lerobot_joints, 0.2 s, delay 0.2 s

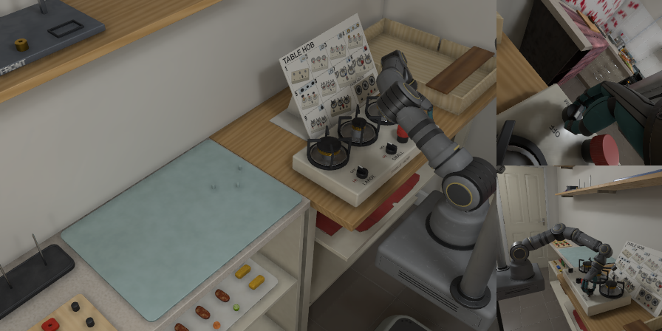R joints 2 63 -61 73 19 88 116, 360 -326 96, 0 -2 -100, -99 -14 1, 25, tips 13 18 105, 19 57 106, 4 56 105. Torso joints 585. Base. Camera -225 1034 1159, 53 -53 -66, -72 -69 -3
{"j1.pos": 1.9, "j2.pos": 63.0, "j3.pos": -61.2, "j4.pos": 72.9, "j5.pos": 19.0, "j6.pos": 87.6, "j7.pos": 115.7, "grip.pos": 31, "thumb_x.pos": 12.8, "thumb_y.pos": 18.2, "thumb_z.pos": 104.6, "index_x.pos": 18.8, "index_y.pos": 56.8, "index_z.pos": 105.9, "middle_x.pos": 3.5, "middle_y.pos": 55.6, "middle_z.pos": 105.2, "t1.pos": 584.9, "forward.pos": 0.0, "left.pos": 0.0, "turn_left.pos": 0.0}

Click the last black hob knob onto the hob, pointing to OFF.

{"j1.pos": 1.1, "j2.pos": 63.1, "j3.pos": -61.0, "j4.pos": 75.0, "j5.pos": 19.2, "j6.pos": 85.9, "j7.pos": 115.7, "grip.pos": 13, "thumb_x.pos": 13.7, "thumb_y.pos": 30.3, "thumb_z.pos": 102.5, "index_x.pos": 17.2, "index_y.pos": 47.0, "index_z.pos": 103.7, "middle_x.pos": 3.7, "middle_y.pos": 53.2, "middle_z.pos": 104.3, "t1.pos": 584.9, "forward.pos": -0.1, "left.pos": -0.1, "turn_left.pos": 0.0}
